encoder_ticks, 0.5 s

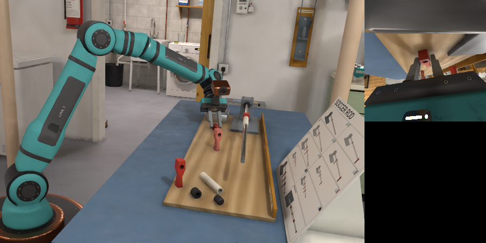R joints -44 22 91 -39 86 120, 687 415 833, 27 -61 -74, 92 40 0, 27. Camera 880 -1003 1264, -22 93 -29, 97 25 6
1544,2298,3082,1604,3022,3417,27

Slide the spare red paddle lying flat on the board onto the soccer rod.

1556,2276,3062,1616,3041,3383,0
